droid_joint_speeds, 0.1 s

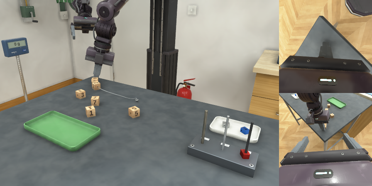R joints 7 69 -58 125 -4 -9 -144, 385 -84 166, 49 69 -52, 84 -53 10, 110. L joints 78 21 -126 86 -35 -13 -165, 466 53 18, 17 -19 -97, -64 72 -26, 0. Torso joints 930. Camera 1057 781 334, -71 -59 -39, -64 77 0

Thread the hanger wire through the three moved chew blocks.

[0.00, 0.00, 0.00, 0.00, 0.00, 0.00, 0.00, 0.00, 0.15, 0.17, 0.10, 0.26, -0.10, 0.07, 0.14, 1.00, 0.000]
